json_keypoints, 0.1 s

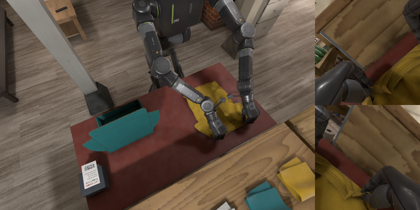R 700 -93 26, 22 2 -97, 97 10 22, 0, tips 14 40 125, 22 49 125, 3 50 125, -13 47 121, -28 49 109. L 701 94 26, 22 -3 -97, -97 14 -22, 0, tips 14 -41 125, 21 -52 126, 4 -50 125, -13 -47 122, -28 -49 109. Base. Camera 822 -502 932, -45 18 -88, 44 89 -5
{"right": {"points": [673.7, -95.9, 143.4, 690.7, -94.0, 24.2, 710.1, -92.0, 28.7], "thumb": [13.8, 40.0, 124.8], "index": [21.9, 49.3, 125.4], "middle": [2.9, 49.6, 125.4], "ring": [-12.7, 46.8, 121.5], "little": [-27.6, 48.9, 109.2]}, "left": {"points": [674.3, 97.9, 143.0, 691.1, 95.4, 23.8, 710.4, 92.6, 28.2], "thumb": [14.1, -41.2, 124.6], "index": [21.1, -51.9, 125.9], "middle": [3.7, -50.4, 124.6], "ring": [-12.5, -47.4, 121.9], "little": [-27.8, -49.1, 109.2]}, "base": [0.0, 0.0, 0.000]}

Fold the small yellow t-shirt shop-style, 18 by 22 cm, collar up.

{"right": {"points": [673.6, -95.8, 143.0, 690.6, -94.0, 23.8, 710.0, -92.0, 28.3], "thumb": [20.0, 76.0, 105.6], "index": [18.3, 28.6, 115.2], "middle": [4.8, 39.4, 119.8], "little": [-27.5, 49.7, 109.1]}, "left": {"points": [675.5, 98.8, 143.3, 692.3, 96.4, 24.1, 711.6, 93.7, 28.6], "thumb": [20.1, -76.9, 105.5], "index": [18.8, -31.3, 116.2], "middle": [5.0, -41.9, 120.5], "ring": [-12.5, -48.0, 121.9], "little": [-27.7, -49.8, 109.2]}, "base": [0.1, 0.0, 0.000]}
